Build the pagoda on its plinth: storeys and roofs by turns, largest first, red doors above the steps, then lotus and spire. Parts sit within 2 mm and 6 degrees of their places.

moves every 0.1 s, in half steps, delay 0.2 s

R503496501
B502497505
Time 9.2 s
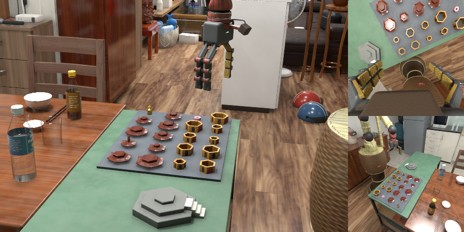C521 R530591554499600501556500583132e608457526

B507489517
B513478533
B519468549
B525460560
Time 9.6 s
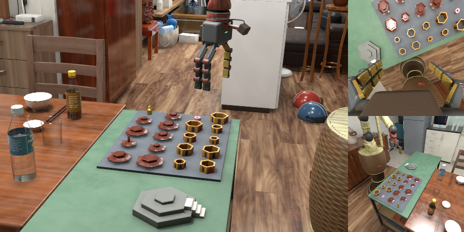C521 R528591553499600501553499585132e608457528

B528455568
R502498499 B529454570
B528456568
B525460561
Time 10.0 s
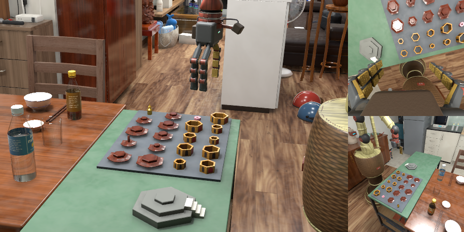C521 R523591552499600500537500593132e605457540

B520467550
B514477535
B507488518
hold
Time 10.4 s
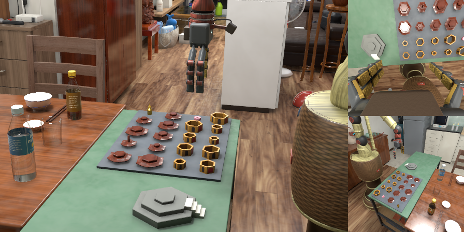C521 R517591549499600500521500598132e601457551

hold
hold
hold
hold
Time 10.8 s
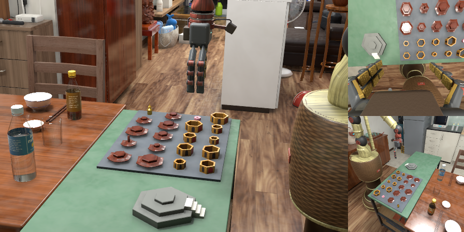C521 R517591548499600501519500598132e600457553

hold
hold
hold
R505502511500500500460
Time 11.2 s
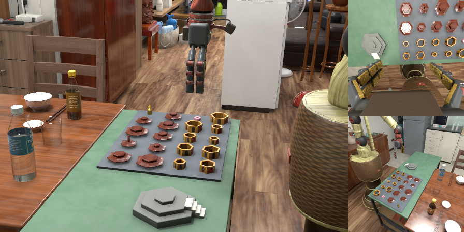C521 R517591549499600500519500598132e600457553

R509508526500502500460
R516518547500506500460
R522526567500512500500
R527534582500520500460
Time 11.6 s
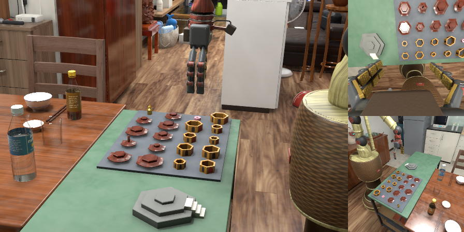C521 R518593552499600500520500598131e600457554

R529538592501526502460
R533540595501530502462
R533540595502532499500
R531538596502532499500
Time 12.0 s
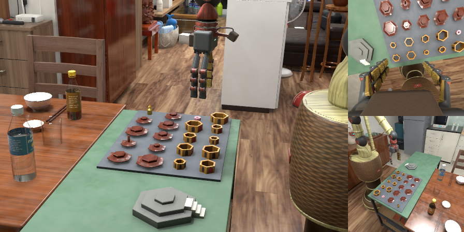C521 R523601569499600499535501594100e599459559

R530540594502530499500
R531540596502530499500
R531540596503530501500
R531540596503532501500
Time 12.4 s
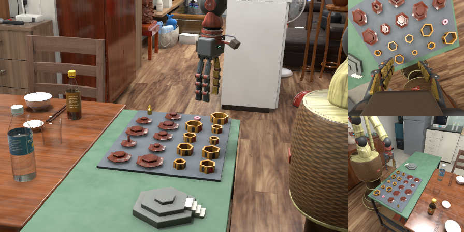C521 R528609587500600499553501585076e596462567

R530540594504532498500
R528540595504530498500
R530540594502530499500
R530540594503532501500
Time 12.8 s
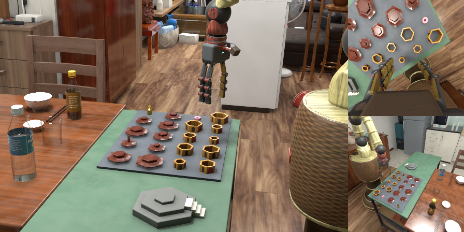C521 R535618607500600499571501570076e592466578

R530542594503532501500
R529544592502530499500
R528546590504528498500
R524546581504520498500
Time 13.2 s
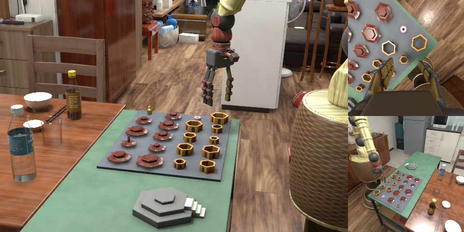C521 R541629630499600499587501550076e589472591

R520544566503512501500
R514534542503506501500
R507522521
R502510506
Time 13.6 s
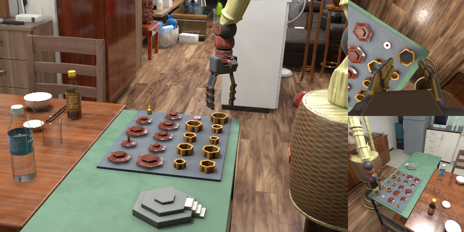C521 R546639646500600499593501538076e587481605

hold
hold
R502496499
hold
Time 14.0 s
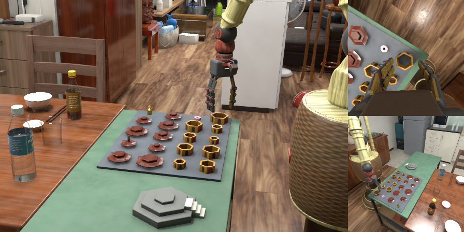C521 R546642647500600500593500538076e586484607

hold
R501494497
R501492497
hold
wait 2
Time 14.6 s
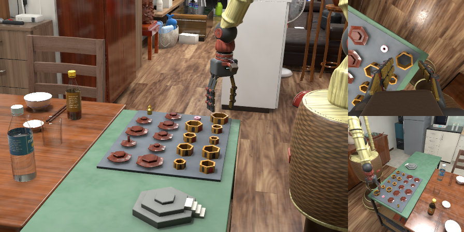C521 R546641647500600500593500538076e586483607

R498506496
R495516493
R497528493
R498532496503498501476
R501528497
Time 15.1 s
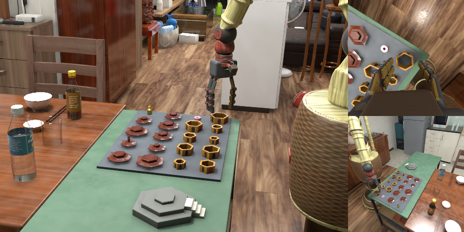C521 R546643647500600500593500538076e585485608

R501518497
R501506497
hold
hold
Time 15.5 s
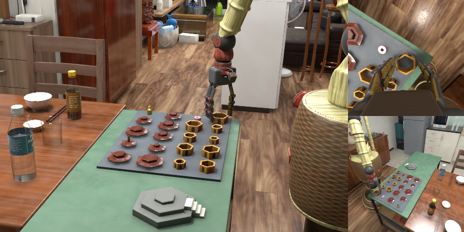C521 R545649647500600501592500539074e582489610

hold
hold
R502496499500500500492
hold
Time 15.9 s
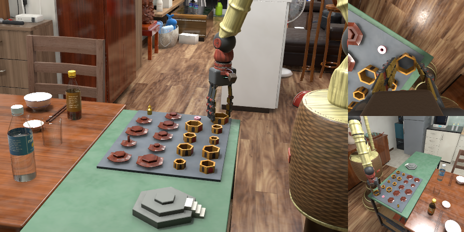C521 R545650647499600501592500539059e582489610

hold
hold
R501486497
R500472496
R499454492
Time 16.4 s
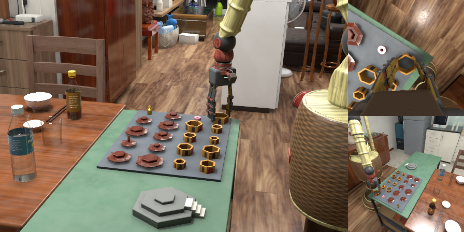C521 R546650647499600501592500539059e582489610

R496444482
R488444457500498500500
R479452431
R472466412500496500500
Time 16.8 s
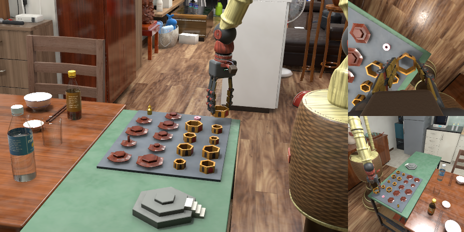C521 R545640644499600501592500539059e585483606

R467476403498492501500
R467484399498490501500
R467488399498490501500
R467494399498490501500
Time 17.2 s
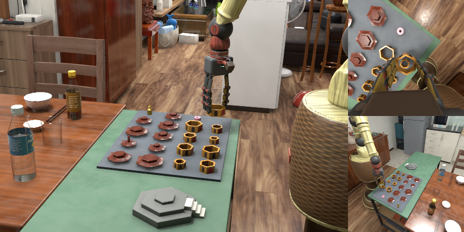C521 R539634628499600502591500542059e585477594

R467496399498490501500
R469498398497490499500
R469498398497490499500
R467498399498490501500
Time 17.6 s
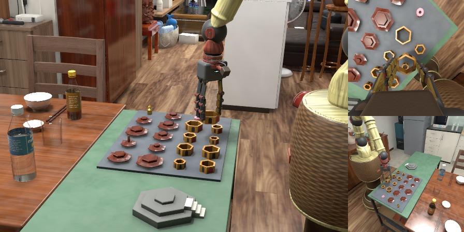C521 R532633607499600502588500548059e582474582

R467498399498490501500
R467498399498488501500
R467498399496488502500
R467498399496490502500
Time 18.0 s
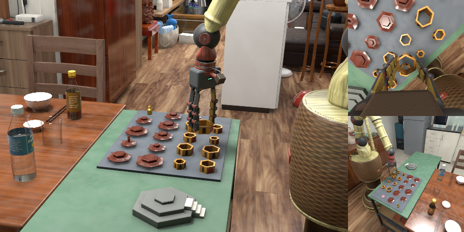C521 R523633582500600502583499556059e578474570

R467498399498490501500
R465496400498490501500
R466496401498490501500
R466498401497490499500
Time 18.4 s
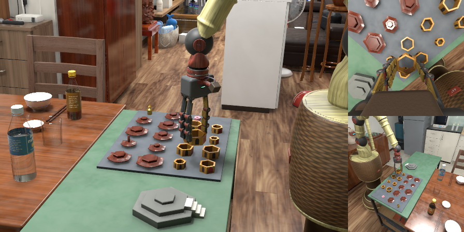C521 R516633560499600502578499562059e574475559

R466498401496490500500
R465498400496490502500
R466498401498490501500
R466498401498490501500
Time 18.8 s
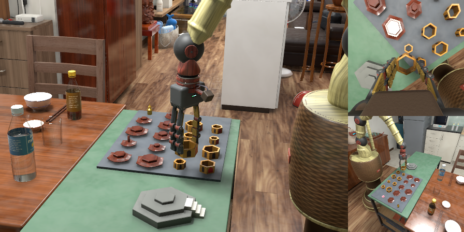C521 R509633539500600501574499567059e570478548

R465498400498490501500
R467502399498490501500
R466506401498490501500
R470508411
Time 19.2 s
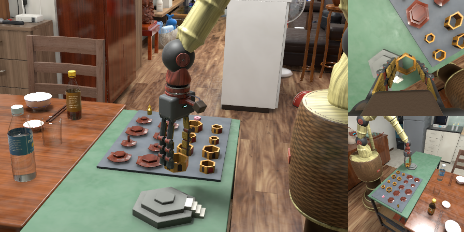C521 R501633517500600502569499573059e566482537

R474512426
R484514453
R491514475
R499508492
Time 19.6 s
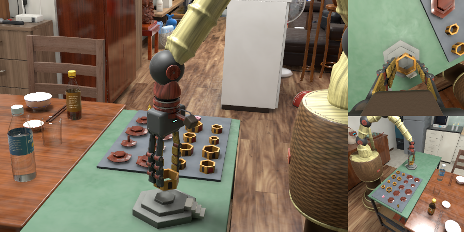C521 R495636499500600502566499575059e562488526

R502500499498498501500
hold
R501496502
hold
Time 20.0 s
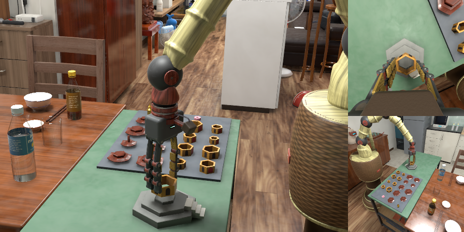C521 R494638497499600501565500576059e560490524

hold
hold
R502496504
hold
hold
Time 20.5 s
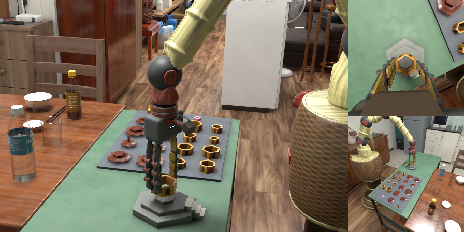C521 R494638497499600501565500576059e560491525

hold
R504498498
R505502496
R506504493
R506504493
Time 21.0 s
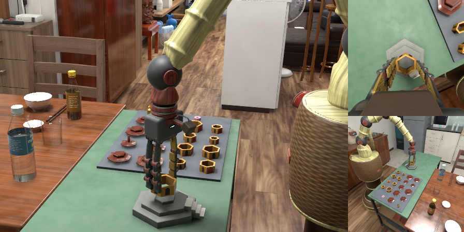C521 R494638497499600501565500576059e560491525

R505506496
R504510500
R503510501
R501508502
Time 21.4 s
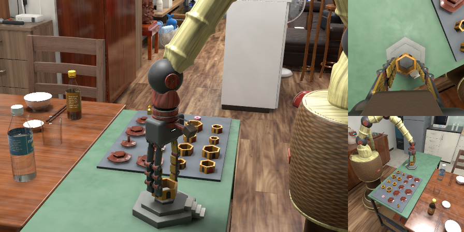C521 R495640496499600501565500576059e560492523

R501506502
R503506501
R503506501
R503506501501500502510
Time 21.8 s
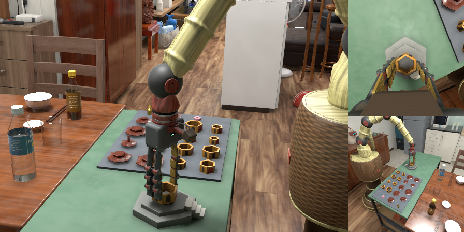C521 R495642496500600501565500576059e559493523

hold
hold
hold
hold
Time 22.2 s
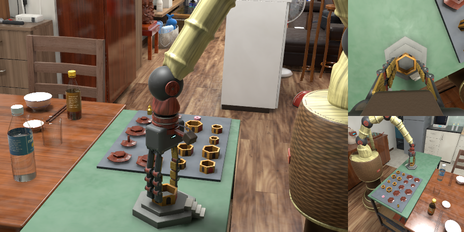C521 R495644496499600501565500576059e558494523

hold
hold
hold
hold
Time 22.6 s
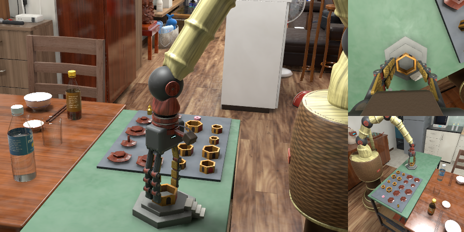C521 R495644496499600501565500576069e558494523

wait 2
R503486501
R502474506
R497466523
R491466545500500500492
R486474574500498500500
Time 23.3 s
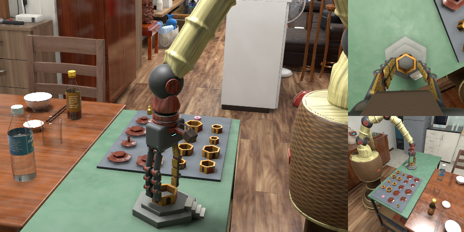C521 R495642496499600501565500576069e559493523

R483482597500496500500
R482488608499494498500
R482490608500494500500
R482494608500494500500
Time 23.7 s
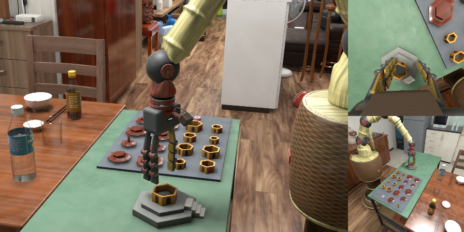C521 R492637507499600501565500576067e560489532

R482496608500494500500
R480500609502494499500
R482502608502496499500
R482508599500496500500
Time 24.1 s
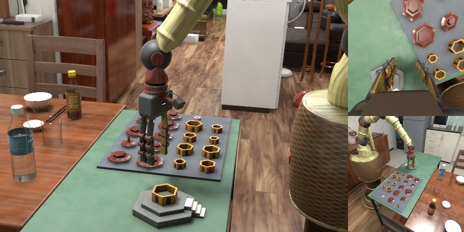C521 R487636533500600499561501580061e557488544

R486512587
R491516559503498501500
R496514530
R500510511
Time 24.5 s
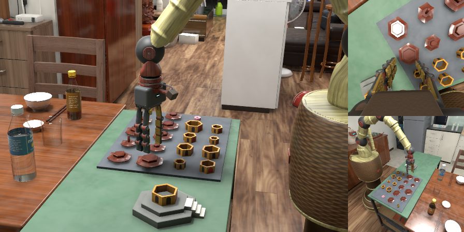C521 R483638554500600499558501581061e554491556

hold
hold
hold
hold
